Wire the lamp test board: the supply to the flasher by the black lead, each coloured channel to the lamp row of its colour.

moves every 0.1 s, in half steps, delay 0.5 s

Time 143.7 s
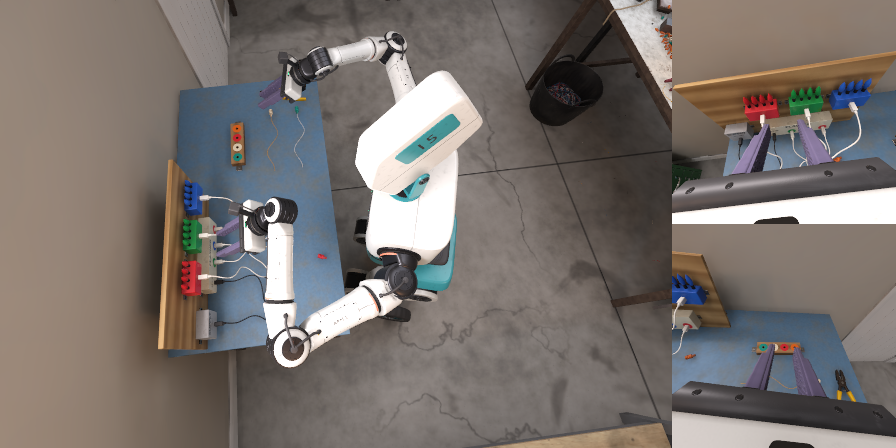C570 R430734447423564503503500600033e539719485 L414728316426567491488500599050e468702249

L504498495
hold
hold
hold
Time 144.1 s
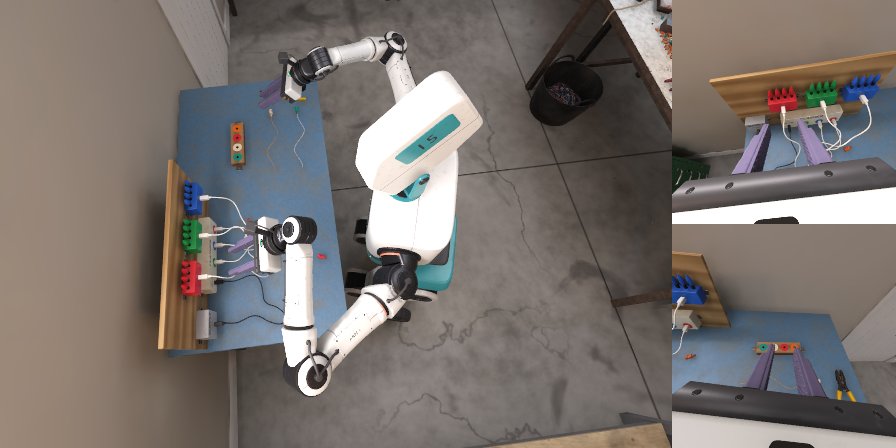C570 R430734447423564503503500600033e539719485 L424722303426567491488500599050e478700238

hold
hold
hold
hold
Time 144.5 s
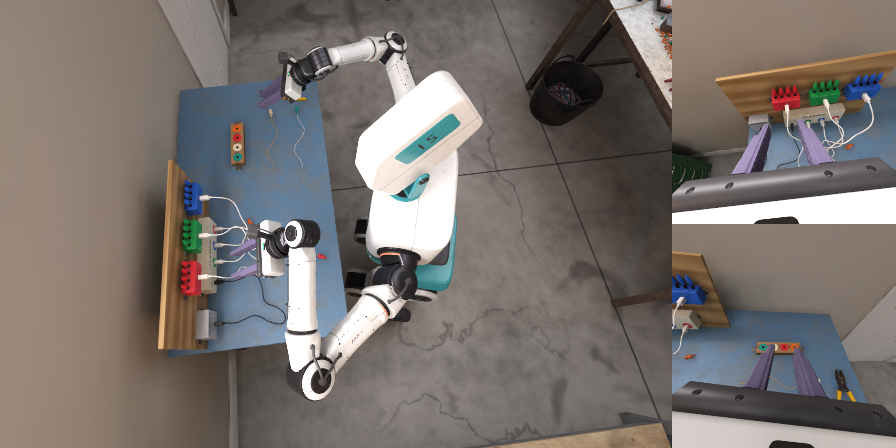C570 R430734447423564503504500600033e539719485 L425722303426567491488500599050e478700238

hold
hold
hold
hold
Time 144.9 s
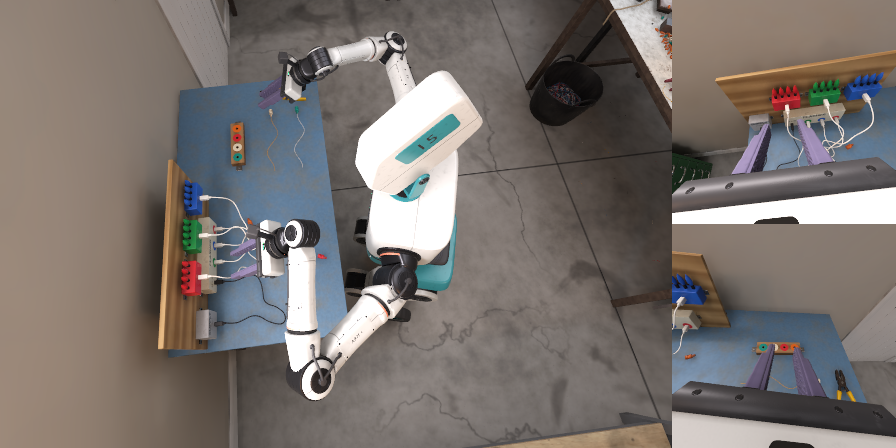C570 R430734447423564503504500600033e539719485 L425722303427567491488500599050e478700238

hold
hold
hold
hold
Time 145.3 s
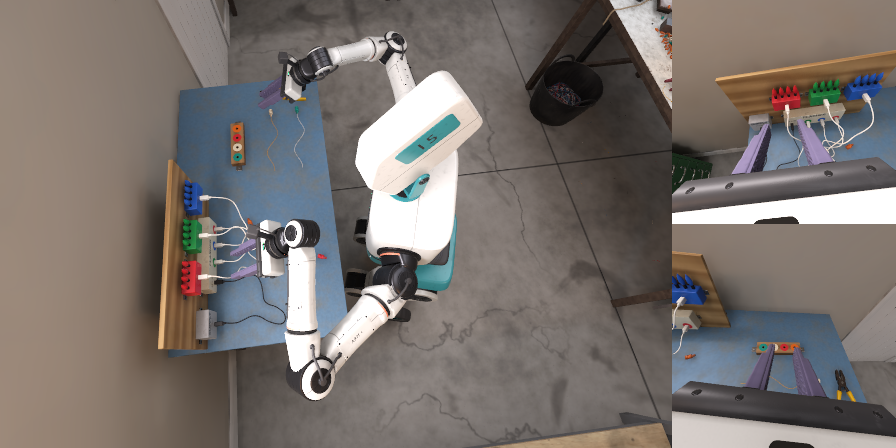C570 R430734447423564503504500600033e539719485 L425722303427567491488500599050e478700238

done
